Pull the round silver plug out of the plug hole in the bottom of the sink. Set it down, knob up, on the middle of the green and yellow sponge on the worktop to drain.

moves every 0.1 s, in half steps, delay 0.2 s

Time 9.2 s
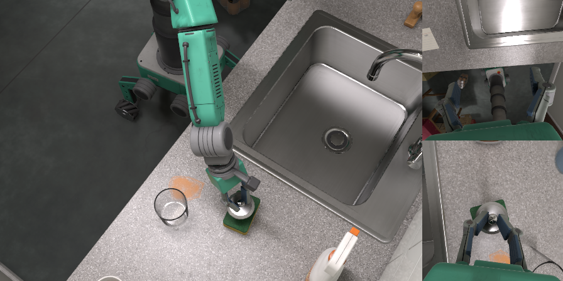C566 R501787337527590465421500439019e472691426 L543760479500600500454500411116e550696564

hold
hold
R500494504
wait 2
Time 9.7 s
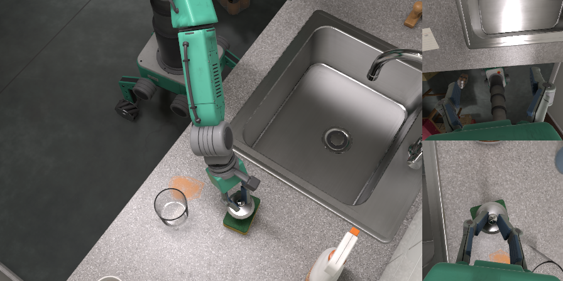C566 R501787337527590465421500439019e472691426 L543760479500600500454500411116e550696564

hold
R501506502e510520493
R501518502500502500500e511526491
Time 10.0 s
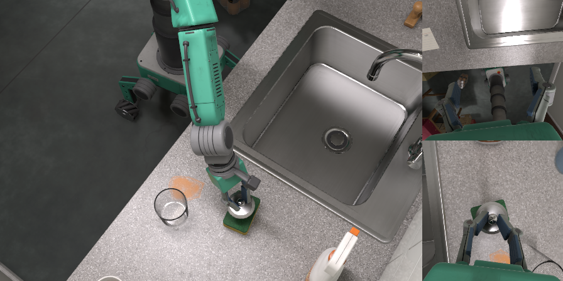C566 R501787337527590465421500439019e472690426 L543760479500600500454500411116e550696564

R501526502e509528485
R501526502e506526484
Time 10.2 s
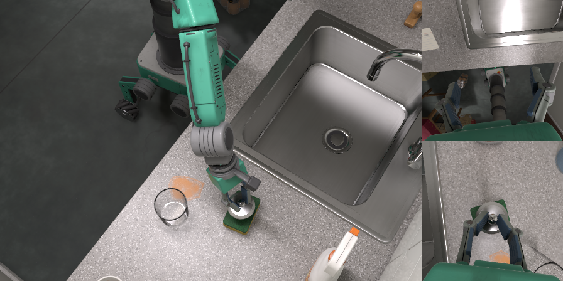C566 R501788337527590465421500439019e472691426 L543760479500600500454500411116e550696564

R502522504501500497500e504524485
R500518504501500497510e503522488
